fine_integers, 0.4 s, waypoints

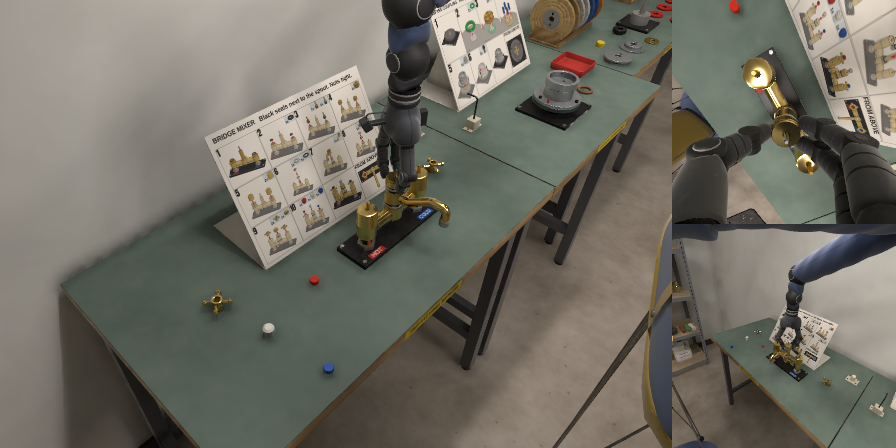R 614 -322 155, 0 1 -100, 67 -74 0, 32, tips 0 -27 176, 15 27 178, -15 27 178. Camera 313 507 844, 34 -64 -69, -88 -47 0
61425,-32155,15508,-29275,-11278,-50,3158,0,-2712,17601,1517,2718,17804,-1517,2674,17761

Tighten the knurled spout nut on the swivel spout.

61533,-32137,15534,-31195,-3302,-34,1411,0,-996,16949,1517,1118,17304,-1517,1094,17325
